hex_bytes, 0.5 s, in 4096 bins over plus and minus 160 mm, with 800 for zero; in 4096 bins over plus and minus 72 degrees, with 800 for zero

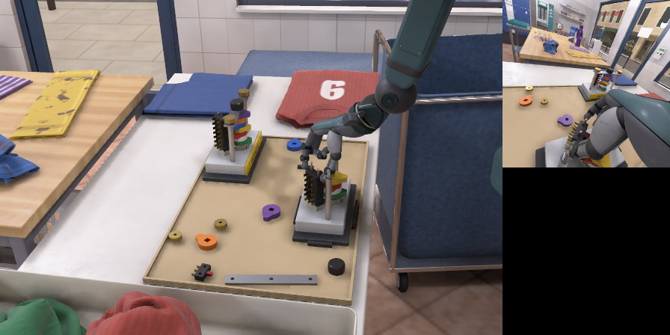R 95 667 1090, -34 92 -21, -55 -1 84, 30, tips 15 15 124, 15 78 125, 6 44 74. Base. Camera 805, -3 52 86, 100 5 0

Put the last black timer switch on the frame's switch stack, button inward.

A7979287A84F7E9754AEB800800800800800800800800800800800800
